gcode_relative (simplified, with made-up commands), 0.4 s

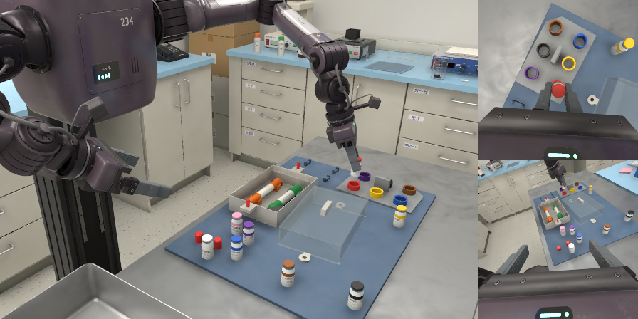R 351 -142 1073, 19 84 -51, 95 -28 -11, 110. L 546 396 936, 36 13 -92, 34 -94 0, 23. Base. Camera 868 -600 1420, -52 74 -43, 82 57 0

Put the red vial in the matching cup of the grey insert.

T1 G91 G1 X0.3 Y-0.2 Z-0.1
T2 G91 G1 X-1.9 Y3.1 Z-8.3 A0.0 B0.1 C0.4 S19.1
